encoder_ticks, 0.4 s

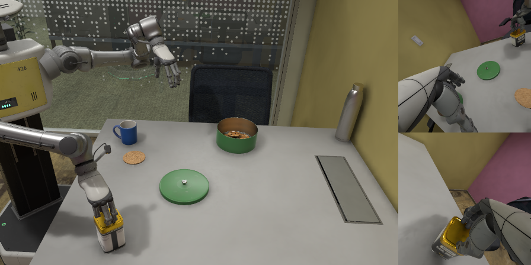R joints 94 26 -93 55 -108 58 -112, 788 -1 131, 2 2 -100, 99 -15 2, 41, tips 14 21 133, 25 82 135, 7 75 134, -11 44 66. L joints -2 77 40 131 83 -96 32, 435 510 323, 0 0 -100, -100 0 0, 104, tips 9 10 133, 25 -112 135, 7 -113 135, -11 -113 131. Torso joints 632. Camera 1502 -313 906, -60 59 -53, 68 73 3
3118,2341,994,2678,816,2711,772,41,14,21,133,25,82,135,7,75,134,-11,44,66,2021,2925,2498,3541,2988,956,2412,104,9,10,133,25,-112,135,7,-113,135,-11,-113,131,632

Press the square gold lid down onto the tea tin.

3111,2332,984,2675,805,2709,783,27,14,29,133,25,76,135,7,76,135,-11,46,61,2026,2931,2491,3534,2990,958,2413,104,9,10,133,25,-112,135,7,-113,135,-11,-113,131,630
